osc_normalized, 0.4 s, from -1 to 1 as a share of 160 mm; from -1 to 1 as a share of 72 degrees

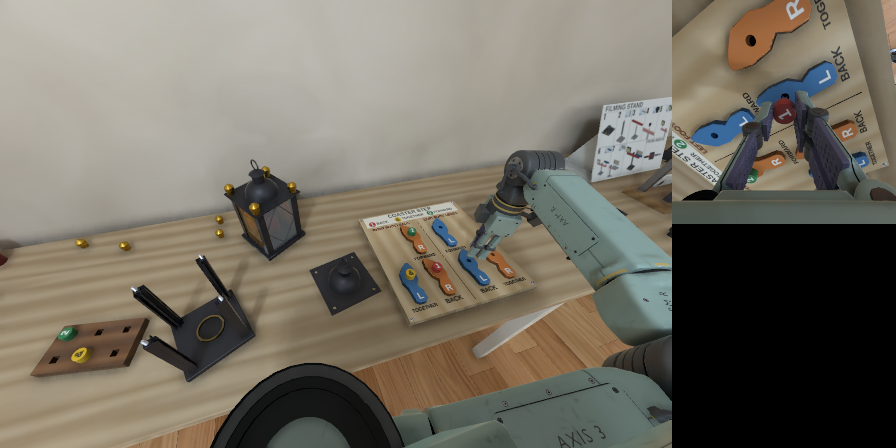R 515 -495 86, 1 0 -100, -87 50 0, 24. Base. Camera 235 -22 571, 68 -19 -71, -27 -96 0

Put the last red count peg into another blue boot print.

[-0.006, -0.004, -0.125, 0.000, 0.000, 0.000, 0.75, 0.000, 0.000, 0.000]
